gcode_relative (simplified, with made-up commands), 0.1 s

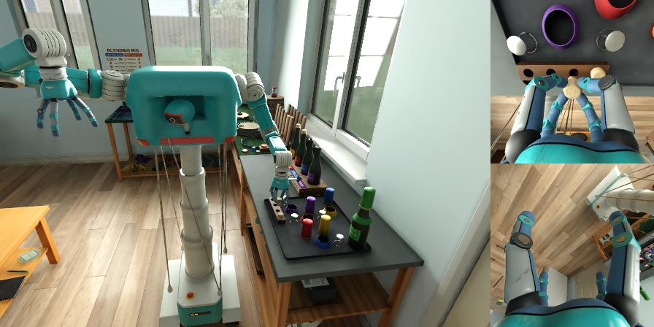R 367 -317 548, 0 0 -100, 0 100 0, 126, tips 0 -73 123, 72 0 123, 0 72 123, -72 0 123. L 159 402 92, -1 0 -100, 70 71 -1, 22, tips 0 19 121, 18 0 121, 0 -16 121, -17 0 121. Base. Camera 1176 82 793, -89 14 -44, 14 99 2

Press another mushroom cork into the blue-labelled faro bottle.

T2 G91 G1 X-12.9 Y8.7 Z17.3 A0.0 B0.0 C0.0 S6.7
